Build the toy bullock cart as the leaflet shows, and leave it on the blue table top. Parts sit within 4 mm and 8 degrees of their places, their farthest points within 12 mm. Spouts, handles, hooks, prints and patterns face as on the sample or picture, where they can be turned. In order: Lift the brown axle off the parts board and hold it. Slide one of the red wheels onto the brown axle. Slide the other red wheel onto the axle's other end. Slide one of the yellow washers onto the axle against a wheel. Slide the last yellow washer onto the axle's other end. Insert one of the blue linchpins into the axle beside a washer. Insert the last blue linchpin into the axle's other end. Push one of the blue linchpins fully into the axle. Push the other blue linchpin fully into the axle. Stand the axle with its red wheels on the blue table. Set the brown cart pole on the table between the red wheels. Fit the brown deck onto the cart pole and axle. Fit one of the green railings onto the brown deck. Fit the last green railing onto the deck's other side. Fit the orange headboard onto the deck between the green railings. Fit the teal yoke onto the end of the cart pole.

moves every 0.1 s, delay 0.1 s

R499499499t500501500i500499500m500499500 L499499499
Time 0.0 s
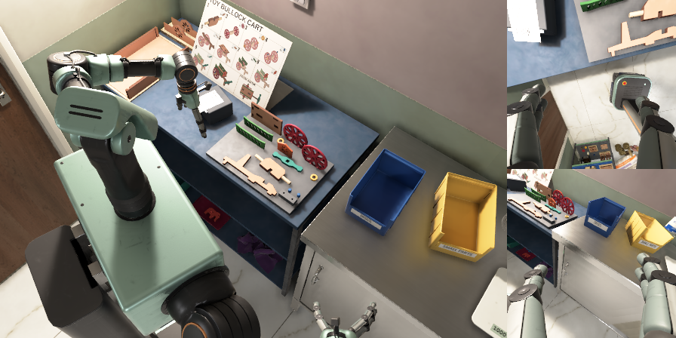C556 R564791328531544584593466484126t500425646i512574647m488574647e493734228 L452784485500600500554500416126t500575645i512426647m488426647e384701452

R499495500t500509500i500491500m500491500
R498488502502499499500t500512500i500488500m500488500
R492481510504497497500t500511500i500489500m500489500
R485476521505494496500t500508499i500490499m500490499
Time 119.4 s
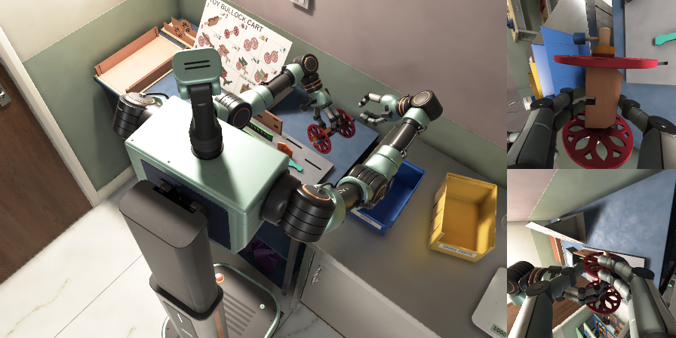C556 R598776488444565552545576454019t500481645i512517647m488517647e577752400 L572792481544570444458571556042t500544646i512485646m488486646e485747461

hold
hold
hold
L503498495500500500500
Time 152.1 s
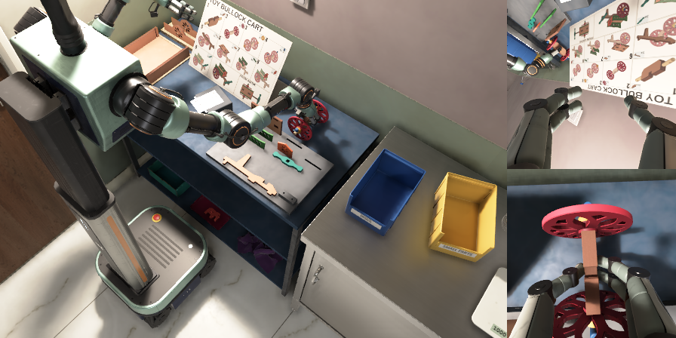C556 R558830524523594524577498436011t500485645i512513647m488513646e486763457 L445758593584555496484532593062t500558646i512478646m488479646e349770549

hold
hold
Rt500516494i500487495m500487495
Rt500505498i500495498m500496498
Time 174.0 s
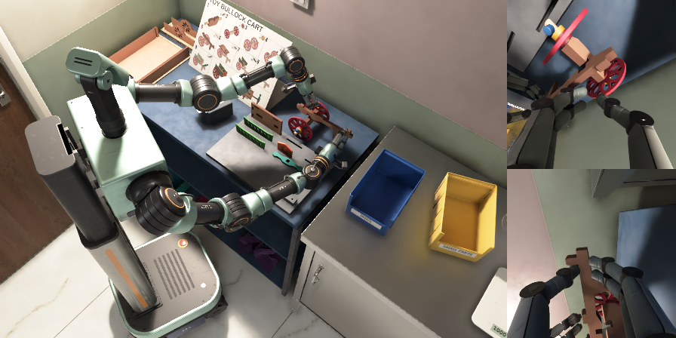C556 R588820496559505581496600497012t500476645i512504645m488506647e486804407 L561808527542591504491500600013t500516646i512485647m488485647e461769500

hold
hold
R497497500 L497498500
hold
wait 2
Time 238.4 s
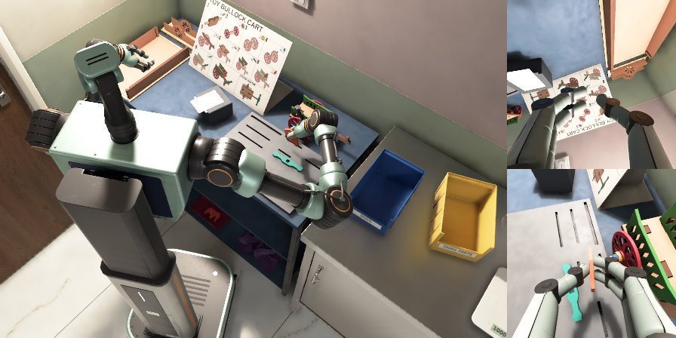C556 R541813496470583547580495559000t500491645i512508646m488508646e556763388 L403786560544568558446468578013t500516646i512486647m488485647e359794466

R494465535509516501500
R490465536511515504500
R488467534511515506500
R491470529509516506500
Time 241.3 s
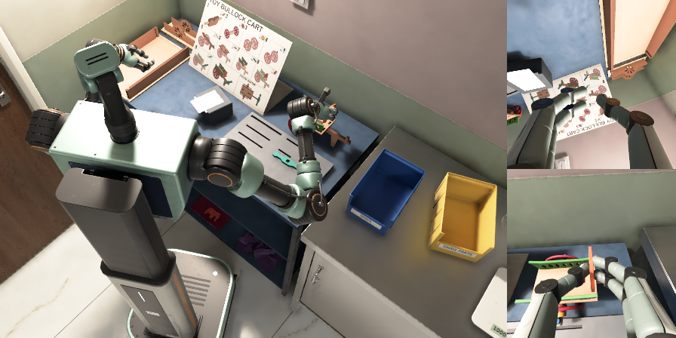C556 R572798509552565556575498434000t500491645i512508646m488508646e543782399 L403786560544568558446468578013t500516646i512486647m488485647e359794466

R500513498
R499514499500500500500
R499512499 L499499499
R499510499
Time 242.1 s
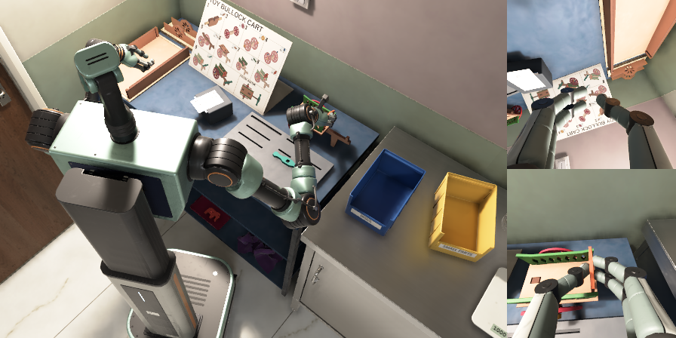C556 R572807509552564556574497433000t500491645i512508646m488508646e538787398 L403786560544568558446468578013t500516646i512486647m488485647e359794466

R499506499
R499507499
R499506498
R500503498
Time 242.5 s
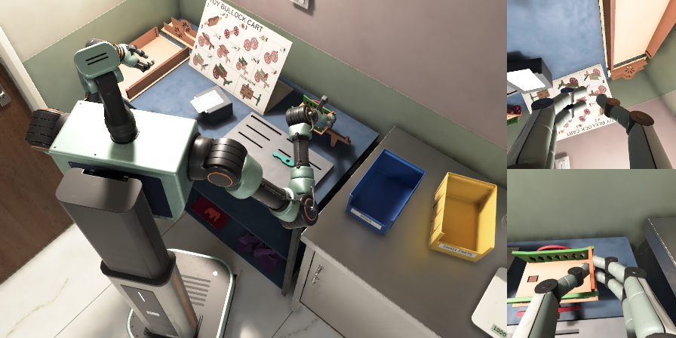C556 R572809509553565555574496433000t500491645i512508646m488508646e536788398 L403786560544568558446468578013t500516646i512486647m488485647e359794466

R500501499
hold
hold
R499500499t500515492i500488495m500487494
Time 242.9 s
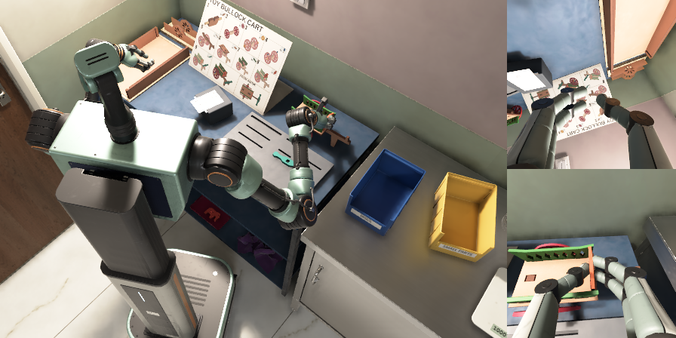C556 R572810508553565555574496433000t500491645i512508646m488508646e536788398 L403786560544568558446468578013t500516646i512486647m488485647e359794466

R499502499t500505498i500496499m500495499
R499502499t500499500i500501500m500501500
R499501499t500498500i500502500m500502500
R498499498t500497499i500503499m500503499
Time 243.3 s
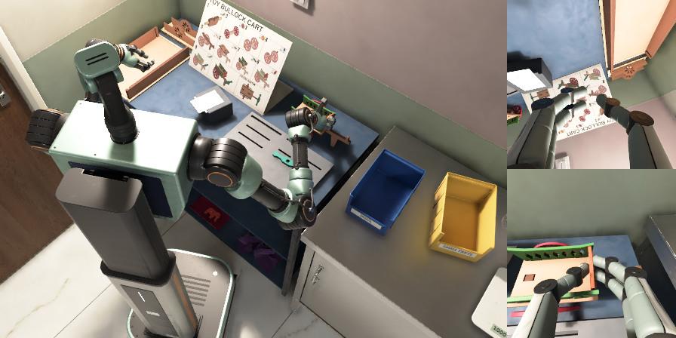C556 R572811508553565555574496433003t500489645i512510647m488510647e535789398 L403786560544568558446468578013t500516646i512486647m488485647e359794466

R497497497t500496500i500504500m500504500
R494492493t500488500i500512500m500512500
R490487488500499500500t500484500i500516500m500516500
R485483483497495500500t500487500i500513500
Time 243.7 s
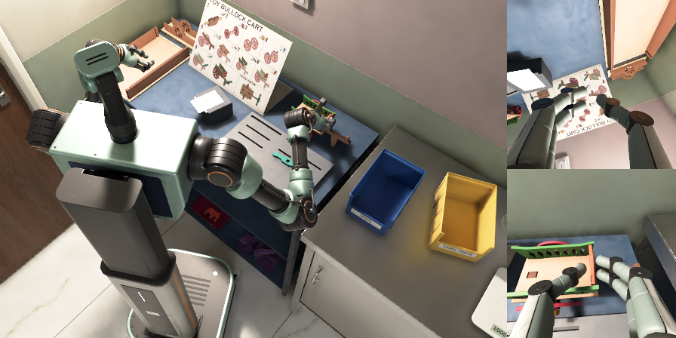C556 R570809507553565555574496433019t500481645i512517646m488517646e536788397 L403786561544568558446468578013t500516646i512486647m488485647e359794466

R483483480494491499500m500508500
R484489481492488499500
R485496484491486500500
R487501487490484500500i500501500
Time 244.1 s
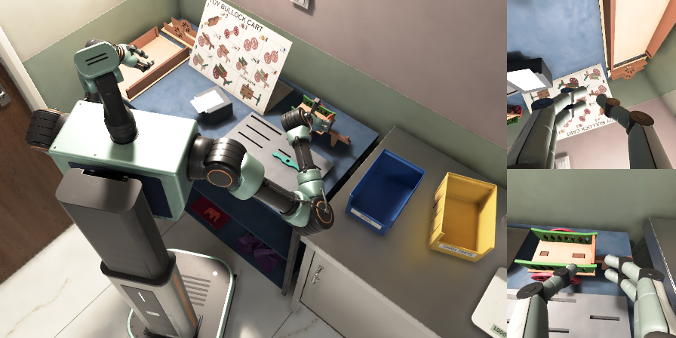C556 R563804499546569556583490445039t500471645i512527646m488527646e545778389 L403786560544568558446468578013t500516646i512486647m488485647e359794466

R489504489489484500500
R490506490489484499500
R489506490490484499500
R489507490490484500500
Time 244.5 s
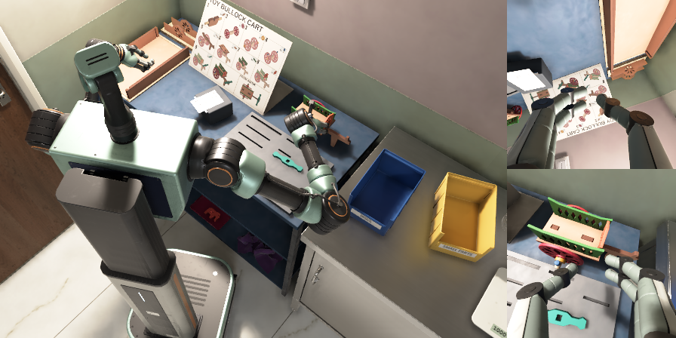C556 R558807495533577554593482468039t500471645i512528646m488528646e554766385 L403786560544568558446468578013t500516646i512486647m488485647e359794466

R490507491490484500500
R490508491490484500500
R490508491490484500500
R490508491490484499500
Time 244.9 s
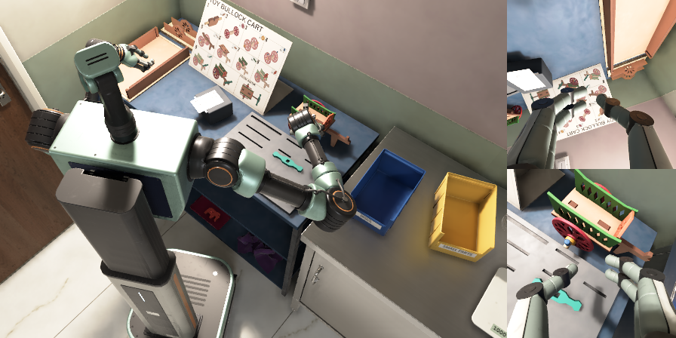C556 R554811491521585548598479494039t500471645i512528646m488528646e557760385 L403786560544568558446468578013t500516646i512486647m488485647e359794466

R489508492490484499500
R488509492490484499500
R489509492490484499500
R489508492490485499500
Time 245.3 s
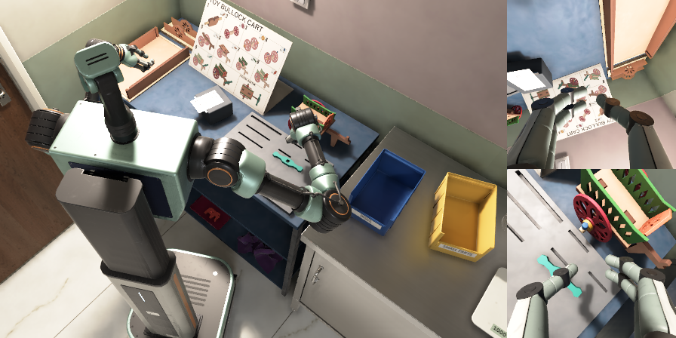C556 R549815488512591539595479521039t500471645i512528646m488528646e555765386 L403786560544568558446468578013t500516646i512486647m488485647e359794466

R489508492490485499500
R488509492490484500500
R488509493490484500500
R488509493490484499500
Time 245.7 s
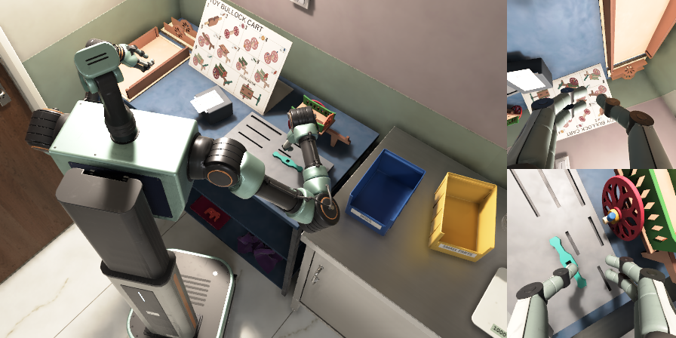C556 R544820484504596526588484546039t500471645i512528646m488528646e549774390 L403786560544568558446468578013t500516646i512486647m488485647e359794466

R488509493490485499500
R488510493490484499500
R489511493490484499500
R490512493490485499500
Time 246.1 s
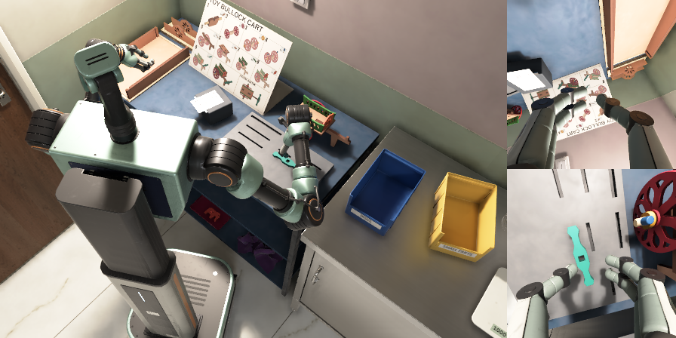C556 R539824482501599512574491567039t500471645i512528646m488528646e540785396 L403786560544568558446468578013t500516646i512486647m488485647e359794466

R492512495491487499500
R495512497494491499500
R497511498497494499500
R499507498
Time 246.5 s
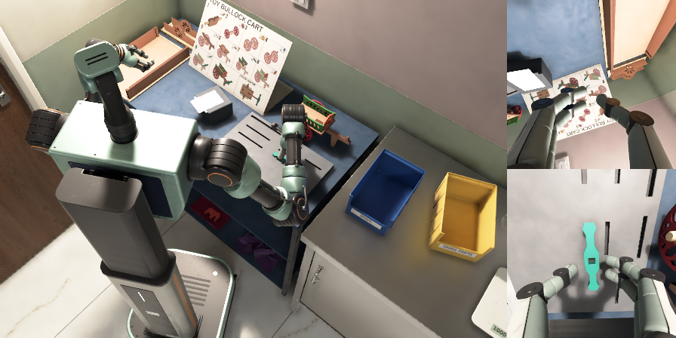C556 R536830480500600501561499579039t500471645i512528646m488528646e531792402 L403786561544568558446468578013t500516646i512486647m488485647e359794466

hold
hold
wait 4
R501499499
hold
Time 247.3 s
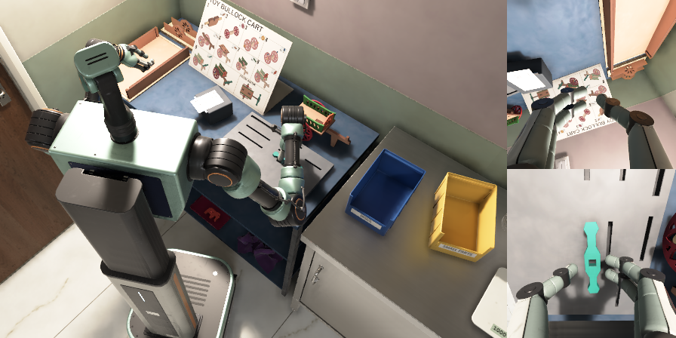C556 R536832480501600501560499580039t500471645i512528646m488528646e529793402 L403786560544568558446468578013t500516646i512486647m488485647e359794466

hold
hold
R500505500
R500511500499500500500
R500513500
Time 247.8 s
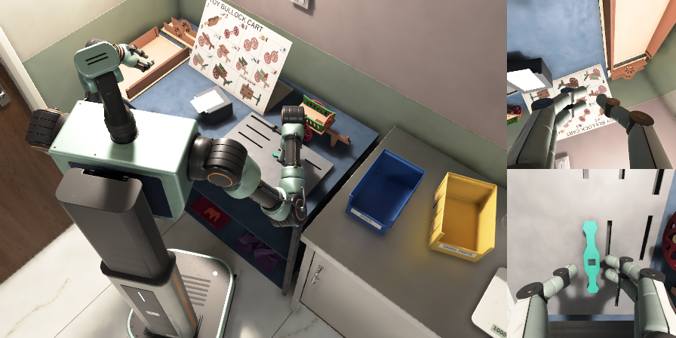C556 R536833480501600501560499580039t500471645i512528646m488528646e528794402 L403786560544568558446468578013t500516646i512486647m488485647e359794466

R499511500
R499507499
hold
hold
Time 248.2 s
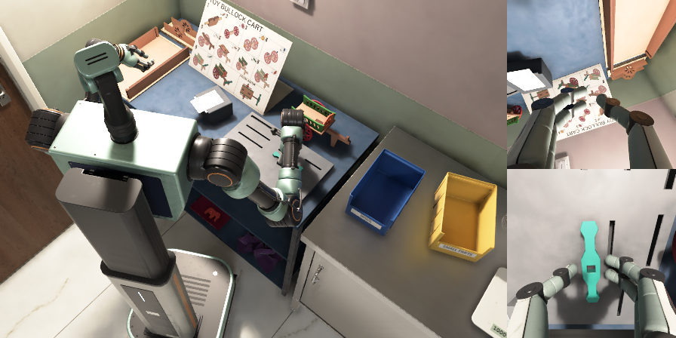C556 R536837480501600500560500580039t500471645i512528646m488528646e527795403 L403786560544568558446468578013t500516646i512486647m488485647e359794466

Rt500499501
Rt500503501i500496501m500497501
Ri500495500m500496500
Rt500505500i500495500m500495500
Rt500506500i500499500m500495500
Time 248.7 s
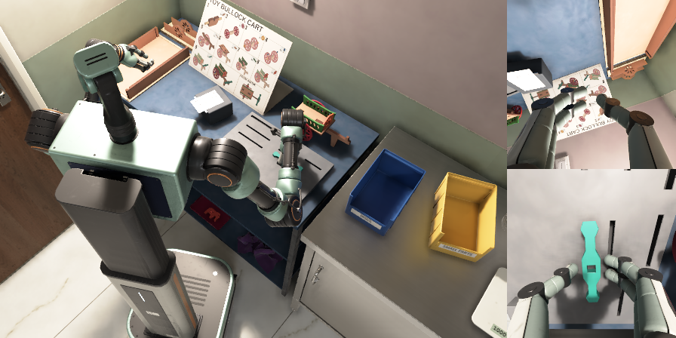C556 R536837480501600500560500580037t500472646i512526647m488527647e527795403 L402786560544568558446468578013t500516646i512486647m488485647e359794466

Rm500495500
Rt500506500m500495500
Rt500506500m500495500
Rt500506499m500495500
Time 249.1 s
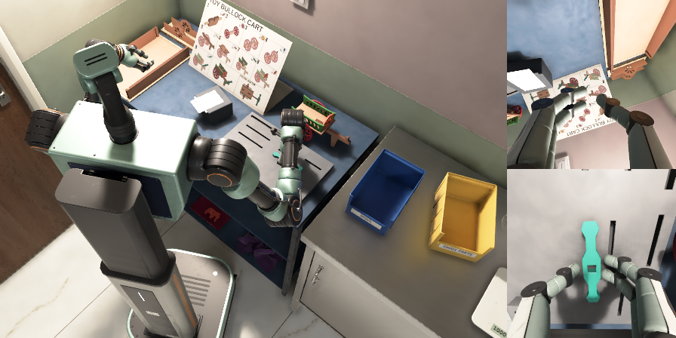C556 R536837480501600500560500580031t500475646i512526647m488521647e527795403 L402786560544568558446468578013t500516646i512486647m488485647e359794466

Rt500506499m500495500
Ri500496499m500497499
R500501499t500507497i500494498m500496498
R500496499t500508497i500493498m500495498
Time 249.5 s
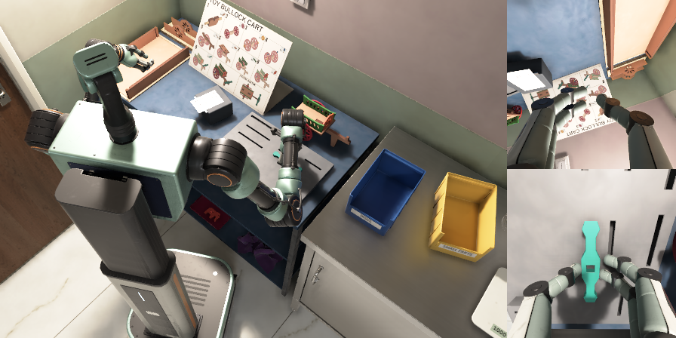C556 R536837480501600500560500580027t500478646i512526647m488518647e527795403 L402786560544568558446468578013t500516646i512486647m488485647e359794466

R500489499t500508497i500492498m500493498
R500484499t500507498m500491497
R499485498t500508498m500490497
R499491498t500509498i500495499m500490497
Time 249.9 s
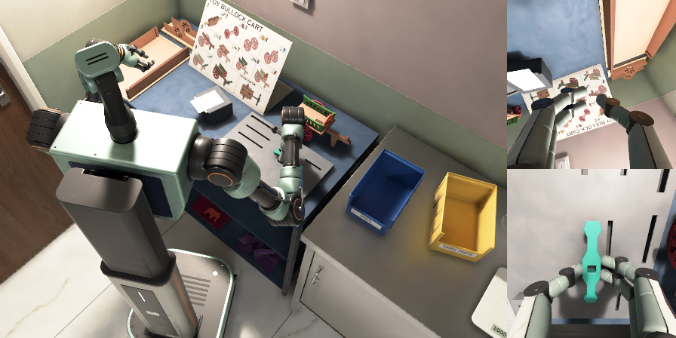C556 R537833480501600500560500580023t500480645i512521646m488519647e528794403 L403786561544568558446468578013t500516646i512486647m488485647e359794466

Rt500510497m500489497
Rt500511496i500494498m500489496
Rt500513496i500493498m500487496
R500498500
